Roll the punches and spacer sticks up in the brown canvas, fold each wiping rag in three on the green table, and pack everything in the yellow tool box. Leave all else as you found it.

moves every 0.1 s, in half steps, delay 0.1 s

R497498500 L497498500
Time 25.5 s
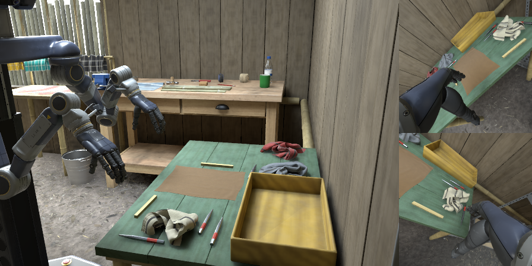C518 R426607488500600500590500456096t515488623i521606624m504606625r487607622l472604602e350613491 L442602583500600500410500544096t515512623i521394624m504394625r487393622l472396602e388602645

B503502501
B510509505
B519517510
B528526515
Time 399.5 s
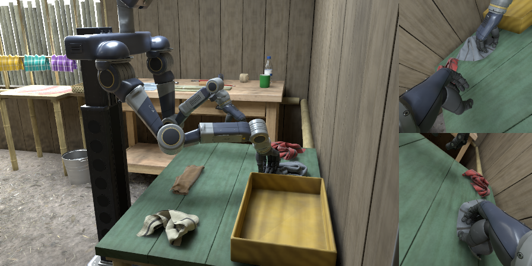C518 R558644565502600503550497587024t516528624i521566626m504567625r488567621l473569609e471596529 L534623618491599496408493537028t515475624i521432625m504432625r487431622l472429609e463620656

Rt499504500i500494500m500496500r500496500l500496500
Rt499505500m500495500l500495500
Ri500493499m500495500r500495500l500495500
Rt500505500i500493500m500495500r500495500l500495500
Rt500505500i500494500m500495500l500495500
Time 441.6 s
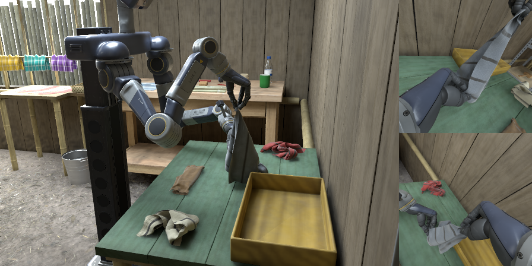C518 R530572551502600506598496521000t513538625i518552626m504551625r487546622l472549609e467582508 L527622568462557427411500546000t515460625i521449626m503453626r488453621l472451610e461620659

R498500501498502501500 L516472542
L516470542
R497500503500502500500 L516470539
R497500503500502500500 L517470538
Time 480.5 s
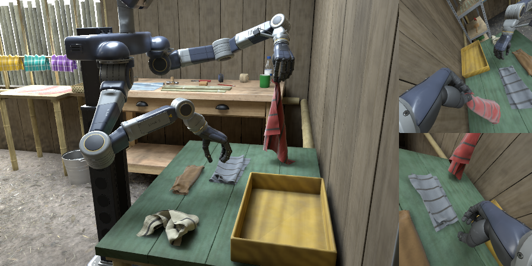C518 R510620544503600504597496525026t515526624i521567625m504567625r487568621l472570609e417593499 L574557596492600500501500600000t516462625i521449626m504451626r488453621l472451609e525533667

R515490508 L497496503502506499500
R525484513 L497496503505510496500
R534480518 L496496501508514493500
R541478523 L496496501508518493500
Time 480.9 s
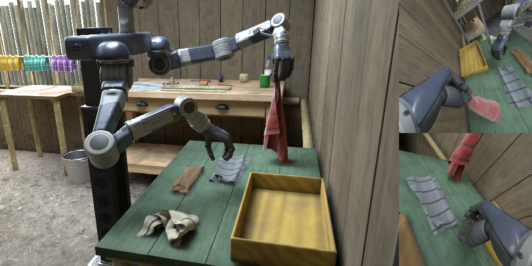C518 R513618545503600504597496525028t515525624i521568625m504568625r487569621l472570609e422592499 L574557596493600502505498600000t516462625i521449626m504451626r488453621l472451609e525532665

R544476523 L496494501508520493500
R544474523 L494496502509518492500
R544474523 L494496502509518492500
R542474524 L494494502509520492500
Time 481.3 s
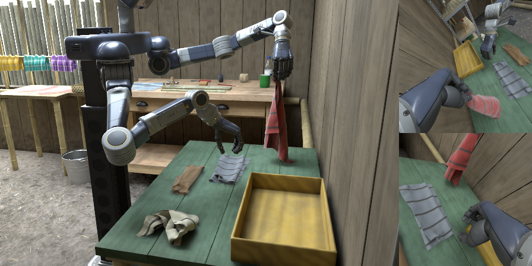C518 R524613550503600504597496525028t515525624i521568625m504568625r487569621l472570609e439588498 L574556597500600510520491598000t516462625i521449626m504451626r488453621l472451609e525529659

R541476523501502502500 L494494502509520492500
R538480522503502500500 L493496501510518494500
R533484519510504499500e532488506 L494496502510518494500
R524490516516506500500 L493494504509518492500
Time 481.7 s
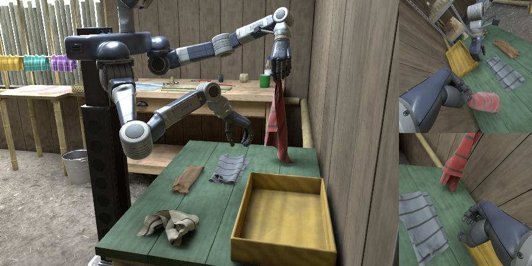C518 R532608555502600505597497524028t515525624i521568625m504568625r487569621l472570609e448585499 L573556597506599515531484594000t516462625i521449626m504451626r488453621l472451609e524527654

R519494513520506501500 L491494502508518493500
R517496514523506502500 L493496501508518493500
R517498514523508502500 L494496502509520492500
R517498514523508502500 L494496502509520492500
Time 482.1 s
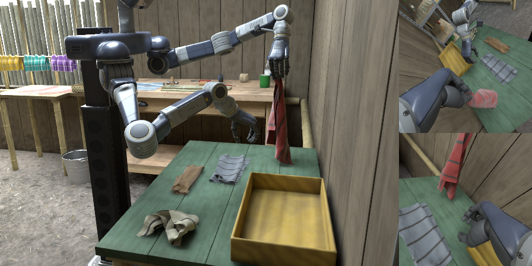C518 R537607558501598519598495519028t515525624i521568625m504568625r487569621l472570609e451586501 L573555597513597520543476587000t516462625i521449626m504451626r488453621l472451609e523525650

R517498514523508502500 L493496504509518492500
R517498514524508503500 L493496504509518492500
R516498512521508503500 L493496504508520493500
R516498512521508503500 L493496504508520493500
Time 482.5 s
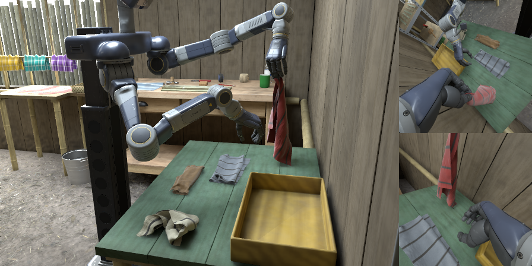C518 R542607562501593536599494512028t515525624i521568625m504568625r487569621l472570609e451589504 L573554598522594524553468578000t516462625i521449626m504451626r488453621l472451609e522523647

R516498515523508502500 L493496504509518492500
R516498515523508502500 L493496504509518492500
R516498512523508502500 L493496504509518492500
R516498512524506503500 L493496504509518492500e495490491
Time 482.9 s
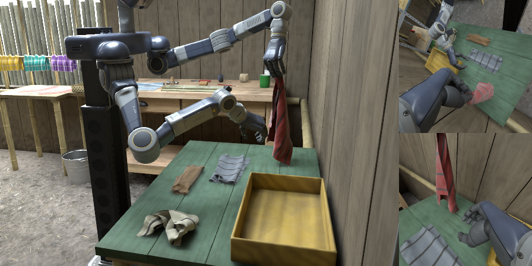C518 R546606565502585553600495505028t515525624i521568625m504568625r487569621l472570609e452594508 L572553598532591526563459566000t516462625i521449626m504451626r488453621l472451609e522522645

R516500515524506503500 L493496504508520493500e495488494
R516500515523508502500 L494496502508520493500
R516498515523508502500 L494496505508518493500
R516498515521508503500e505508512 L494498505509518492500
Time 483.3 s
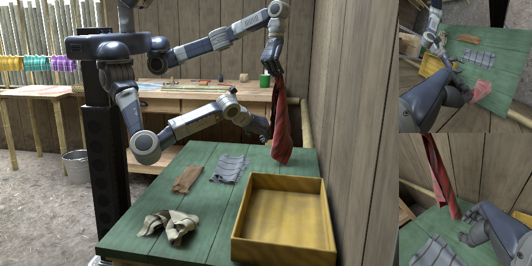C518 R550606569504574567600496499028t515525624i521568625m504568625r487569621l472570609e452597511 L572552598541587527569452554000t516462625i521449626m504451626r488453621l472451609e521520645

R516500515521508503500e505508512 L494496505509518492500
R515500514523508502500e502512514 L494496502508518493500
R513500512520508501500 L494496502506516495500
R512500511515506502500 L495498504506512495500
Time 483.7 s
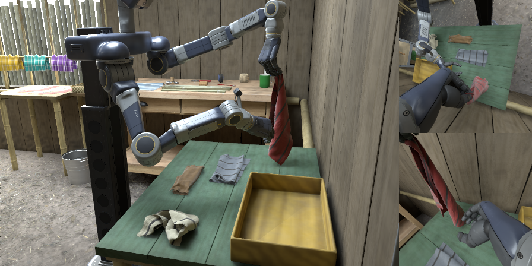C518 R554605572506564577600499493028t515525624i521568625m504568625r487569621l472570609e452599513 L572551599548584526572446543000t516462625i521449626m504451626r488453621l472451609e521519646

R507498508510504502500
R501498504504502499500 L497498503502502499500
hold
hold
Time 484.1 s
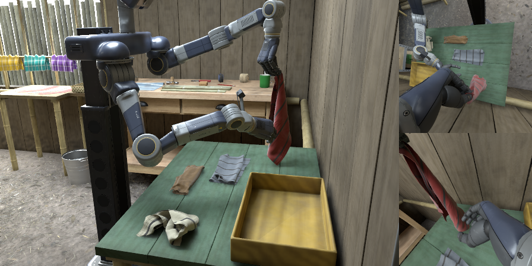C518 R556605573508557581599500490028t515525624i521568625m504568625r487569621l472570609e452600515 L572551599551582526573443537000t516462625i521449626m504451626r488453621l472451609e520519646

hold
hold
L497500503
hold
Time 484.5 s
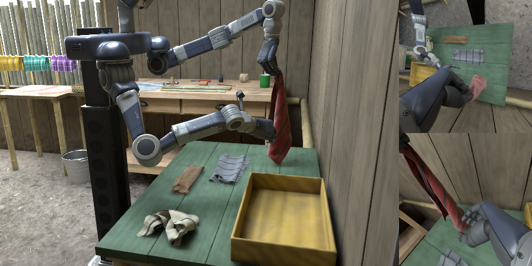C518 R556605573508557581599500490028t515525624i521568625m504568625r487569621l472570609e452600515 L572551599551582526573443537000t516462625i521449626m504451626r488453621l472451609e520519646

hold
hold
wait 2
R498498501t500503500i500498500m500499500r500497500l500498500
R500496506500504500500t501510498i500495499m500497499
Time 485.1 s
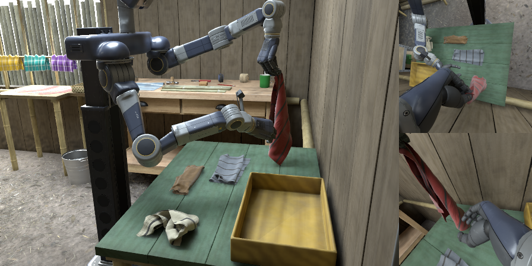C518 R556605573508557581599500490028t515525624i521568625m504568625r487569621l472570609e452600515 L572551599551582526573443537000t516462625i521449626m504451626r488453621l472451609e520519646

R502492514500512500500t500503500i500498500m500499500
R503490524500518500500t500510497i500494498m500497499
R505486530500524500500t499500500i500499500m501500500
R507482536500528500500t500506498i500496499m500498499
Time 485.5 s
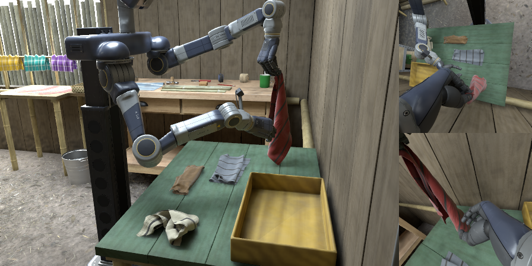C518 R557604576516557580598500480016t515534623i521563624m504566625r487566621l472569609e452602517 L572551599551582526573443537000t516462625i521449626m504451626r488453621l472451609e520519646

R509482537500530500500t500494502i500504501m500501501
R509482537500530500500i500503501m500500501
R507482536500530500500i500503501
R506484534500530500500
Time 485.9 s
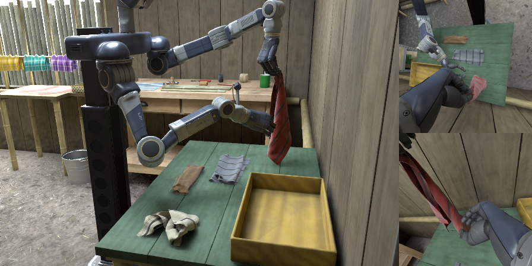C518 R560600584533558575591500459021t515530624i521565625m504566625r487566621l472568609e455605524 L572551599551582526573443537000t516462625i521449626m504451626r488453621l472451609e520519646

R508484530500528500500
R507486526500522500500
R503492516500514500500e517496514
R501496507499508498500e508494503
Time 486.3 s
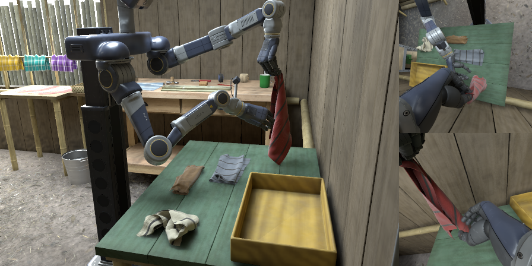C518 R562597590546558568582501443022t515529624i521565625m504566625r487566621l472568609e460605531 L572551599551582526573443537000t516462625i521449626m504451626r488453621l472451609e520519646

Re504496502
R498498501500500500500
hold
hold
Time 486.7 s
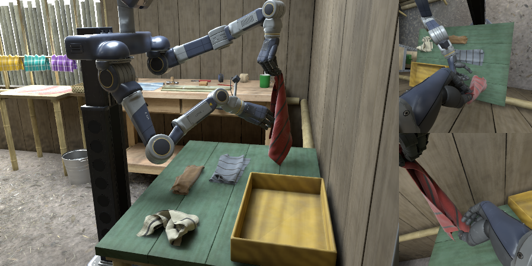C518 R562597590548558566581500441022t515529624i521565625m504566625r487566621l472568609e460605531 L572551599551582526573443537000t516462625i521449626m504451626r488453621l472451609e521519646

R497500500
hold
hold
hold
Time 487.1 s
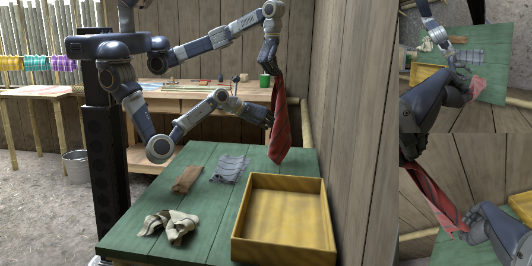C518 R562597590548558566581500442022t515529624i521565625m504566625r487566621l472568609e460605531 L572551599551582526573443537000t516462625i521449626m504451626r488453621l472451609e521519646

hold
R498500504
R501500507
R504500510
R505498514
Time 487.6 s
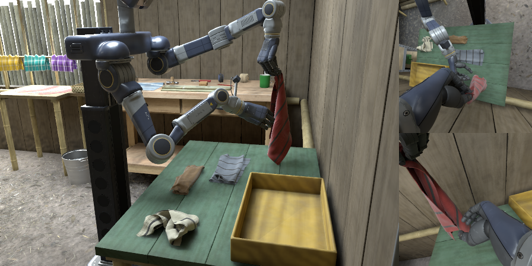C518 R563597591548558566581500442022t515529624i521565625m504566625r487566621l472568609e460605531 L572551599551582526573443537000t516462625i521449626m504451626r488453621l472451609e521519646

R506498516
R506500516
R506500516
R506500516
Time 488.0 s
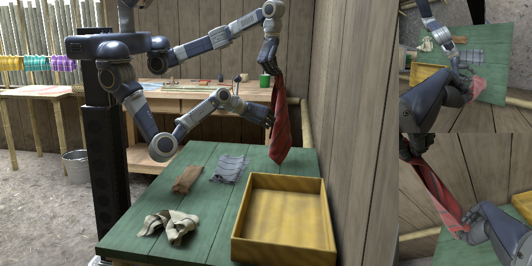C518 R565598595548558566581500442022t515529624i521565625m504566625r487566621l472568609e463604533 L572551599551582526573443537000t516462625i521449626m504451626r488453621l472451609e521519646

R507498518
R509500516
R507500515
R505498514
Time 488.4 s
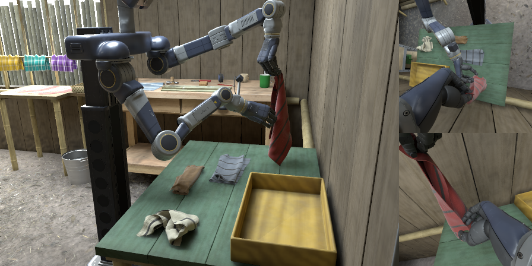C518 R567598598548558566581500442022t515529624i521565625m504566625r487566621l472568609e466603535 L572551599551582526573443537000t516462625i521449626m504451626r488453621l472451609e521519646

R505498512
R501500507
hold
hold
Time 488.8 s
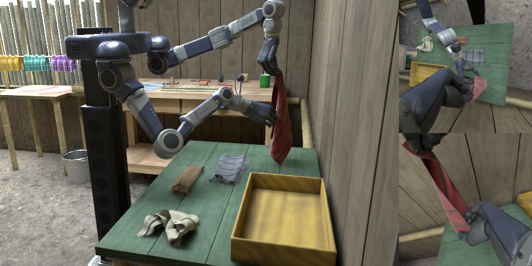C518 R568598600548558566581500442022t515529624i521565625m504566625r487566621l472568609e467602536 L572551599551582526573443537000t516462625i521449626m504451626r488453621l472451609e521519646

R498498501
hold
hold
hold
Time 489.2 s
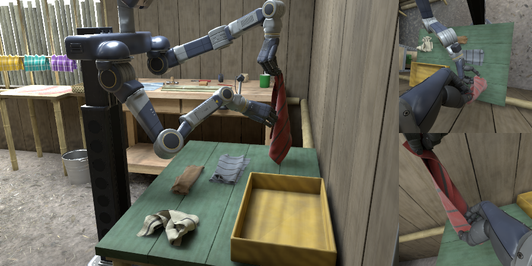C518 R568598600548558566581500442022t515529624i521565625m504566625r487566621l472568609e467602536 L572551599551582526573443537000t516462625i521449626m504451626r488453621l472451609e521519646

hold
hold
hold
hold
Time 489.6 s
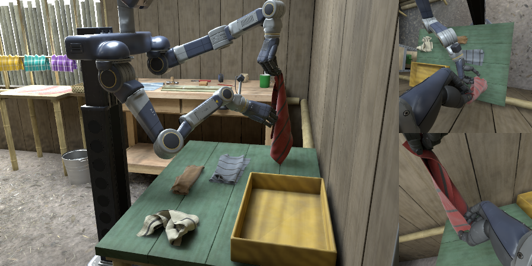C518 R568598600548558566581500442022t515529624i521565625m504566625r487566621l472568609e467602536 L572551599551582526573443537000t516462625i521449626m504451626r488453621l472451609e521519646

hold
hold
hold
hold
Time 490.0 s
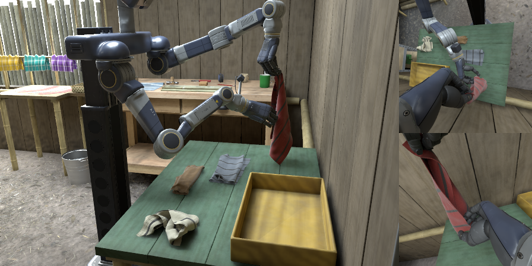C518 R568598600548558566581500442022t515529624i521565625m504566625r487566621l472568609e467602536 L572551599551582526573443537000t516462625i521449626m504451626r488453621l472451609e521519646

hold
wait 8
Rt500501500i500499500m500499500l501499500
Rt500505500i500495500m500495500r500495500l501494500
R501500502m500495500
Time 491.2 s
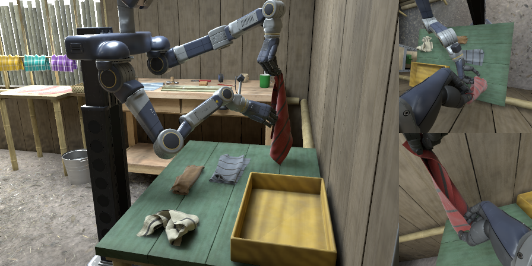C518 R568598600548558566581500442022t515529624i521565625m504566625r487566621l472568609e467602536 L572551599551582526573443537000t516462625i521449626m504451626r488453621l472451609e521519646

R505500503t500505500i500495500m500495500r500495500l500495500
R507498505t500504500i500495500m500495500r500495500l500495500
Rt500504500i500495500m500495500r500495500l500495500
R501498502t500504500i500494500m500495500r500495500l500495500
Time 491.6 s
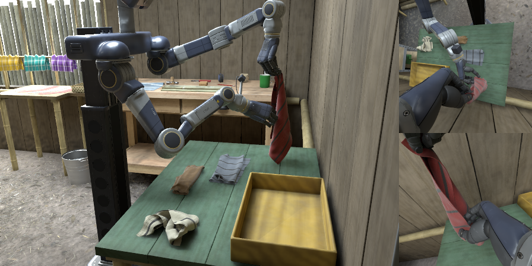C518 R569598601548558566581500442010t515535624i521559626m504559626r487560622l473561609e468602536 L572551599551582526573443537000t516462625i521449626m504451626r488453621l472451609e521519646

Rt500505500i500494500m500494500r500495500l500495500
Rt500505500i500494500m500494500r500495500l500495500
Rt499505500i500494499m500494500r500495500l500495500
Rt500506499i500493498m500494499r500495500l500494500
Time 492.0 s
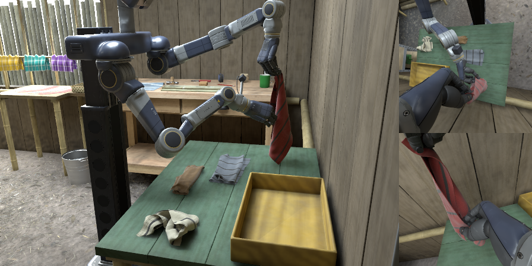C518 R570598601548558566581500442000t515539625i521553626m504552626r487552622l472554609e468602536 L572551599551582526573443537000t516462625i521449626m504451626r488453621l472451609e521519646

Rt500507499r500495500
Rt500507497i499495498m500497498
Rt501518493i498490496m500495497
Rt503527489i498485494m501492496
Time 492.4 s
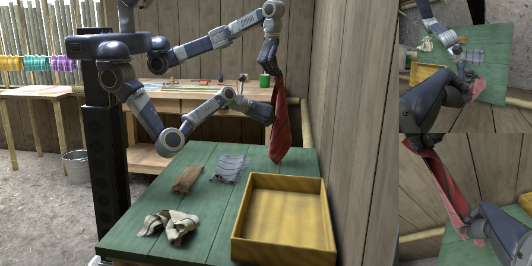C518 R570598601548558566581500442000t515539625i522551626m504550626r487547622l472549609e468602536 L572551599551582526573443537000t516462625i521449626m504451626r488453621l472451609e521519646

Rt503529487i498484493m501492496
hold
Rm501491495
Rt504526488i497484493
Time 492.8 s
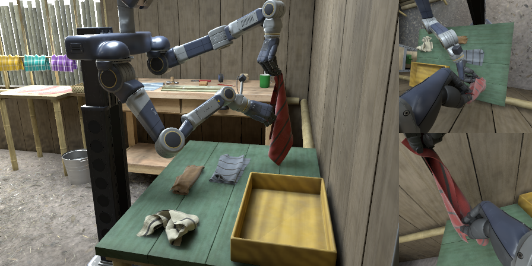C518 R570598601548558566581500442000t514543624i522551626m504550626r487547622l472549609e468602536 L572551599551582526573443537000t516462625i521449626m504451626r488453621l472451609e521519646

hold
hold
hold
hold
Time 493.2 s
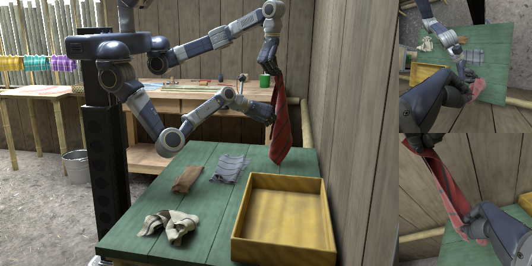C518 R570598601548558566581500442000t516543624i526549625m505550626r487547622l472549609e468602536 L572551599551582526573443537000t516462625i521449626m504451626r488453621l472451609e521519646

Ri493486494
hold
Ri493487494
hold
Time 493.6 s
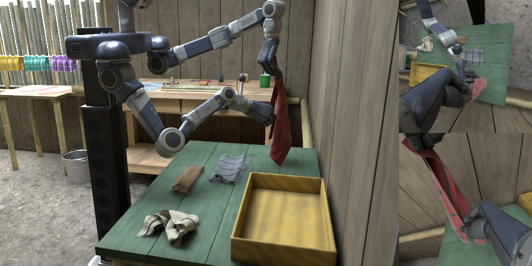C518 R570598601548558566581500442000t515543624i527548625m505550626r487547622l472549609e468602536 L572551599551582526573443537000t516462625i521449626m504451626r488453621l472451609e521519646

hold
hold
Ri495486494
hold
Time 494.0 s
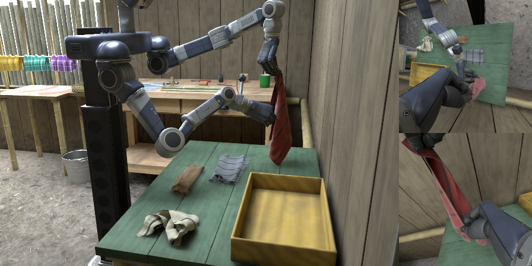C518 R570598601548558566581500442000t515543624i524549625m505550626r487547622l472549609e468602536 L572551599551582526573443537000t516462625i521449626m504451626r488453621l472451609e521519646

hold
hold
hold
hold
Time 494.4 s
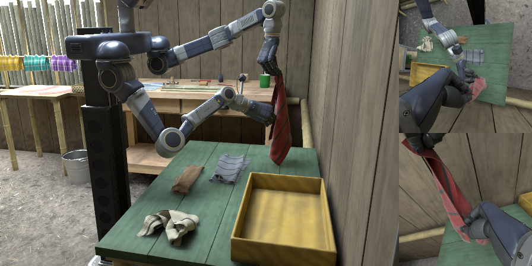C518 R570598601548558566581500442000t514543624i522549625m505550626r487547622l472549609e468601536 L572551599551582526573443537000t516462625i521449626m504451626r488453621l472451609e521519646

hold
hold
hold
hold
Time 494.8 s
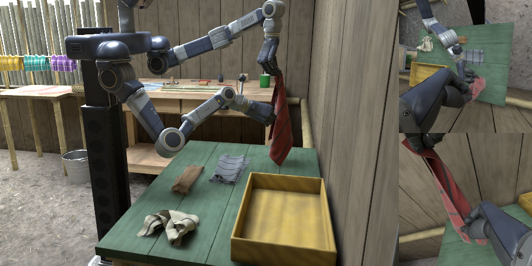C518 R570598601548558566581500442000t514543624i522549625m505550626r487547622l472549609e468602536 L572551599551582526573443537000t516462625i521449626m504451626r488453621l472451609e521519646

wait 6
R497498500
R497498497
R494496487
R493494477e493498482
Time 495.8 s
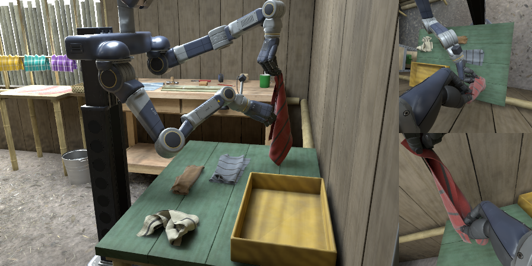C518 R570598600548558566581500442000t514543624i522549625m505550626r487547622l472549609e468602536 L572551599551582526573443537000t516462625i521449626m504451626r488453621l472451609e521519646

R491490468e492498478 L497500500
R491490463 L498502501
R490492461 L500502503
R490490461 L501502504
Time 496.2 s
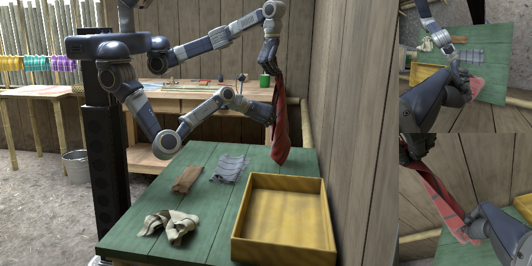C518 R568596592548557566581500442000t514543624i522549625m505550626r487547622l472549609e465602531 L572551599551582526573443537000t516462625i521449626m504451626r488453621l472451609e521519646

R491490463 L501504504
R491488463 L501506504
R491486463 L502506506
R494484463e493494477 L505506506
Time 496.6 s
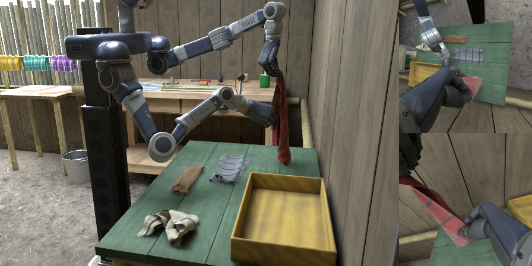C518 R566594585548558566581500442000t514543624i522549625m505550626r487547622l472549609e462603529 L573553600551582526573443537000t516462625i521449626m504451626r488453621l472451609e521519646

R495482464e497490476 L505508506
R497480466 L504508505
R497478466 L504508507499500498500
R498476464 L505508509497500500500
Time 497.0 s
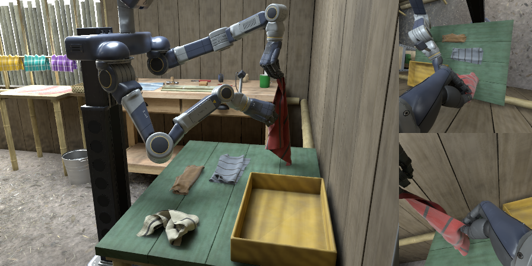C518 R566590577548558566581500442000t514543624i522549625m505550626r487547622l472549609e461602524 L575554601551582526573443537000t516462625i521449626m504451626r488453621l472451609e521521646

R499478466 L505508506497500500500
R498478464 L504506505496500498500
R498478464 L504506505495500497500
R498478467498498501500 L504506507493500498500
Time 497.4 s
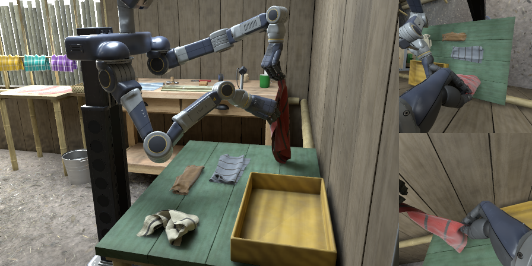C518 R566585568548558566581500442000t514543624i522549625m505550626r487547622l472549609e460599520 L577557602552582523573443539000t516462625i521449626m504451626r488453621l472451609e522522649

R499480474494496502500 L504506507493498498500
R501478480487494503500e515468474 L504506507493498498500
R501480486483492504500 L504506507492500499500
R502480490480488507500 L505506506490500498500
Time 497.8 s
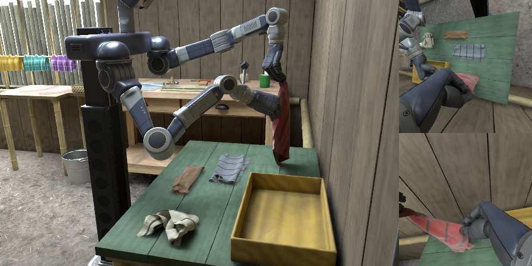C518 R566581564544563564583498445000t514543624i522549625m505550626r487547622l472549609e462595517 L578558602553583519572445542000t516462625i521449626m504451626r488453621l472451609e523523652

R503480492478488508500 L507506508492498497500
R502478493478488508500 L505506509492498497500
R502478493478488508500 L504506507493498498500
R503478492478486508500 L504504507493498498500
